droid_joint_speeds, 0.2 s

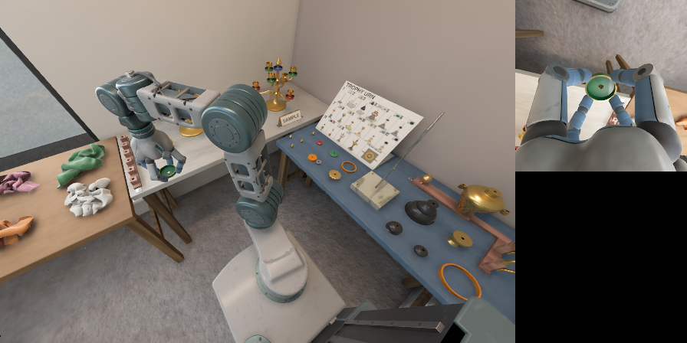R joints 10 -45 3 97 0 80 -25, 501 168 993, 0 0 -100, 49 87 0, 50, tips 0 -35 157, 34 0 157, 0 34 157, -35 0 157. Torso joints 496. Base. Head -33 51. Camera 4 122 1463, 53 -34 -77, -54 -84 0

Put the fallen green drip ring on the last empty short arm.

[0.00, 0.00, 0.00, 0.00, 0.00, 0.00, 0.00, 0.78, 0.000, 0.000, 0.000, 0.000, 0.000, 0.000, 0.000, 0.000, 0.000, 0.000, 0.000, 0.000, 0.090, 0.000, 0.000, 0.00, 0.00, 0.00]
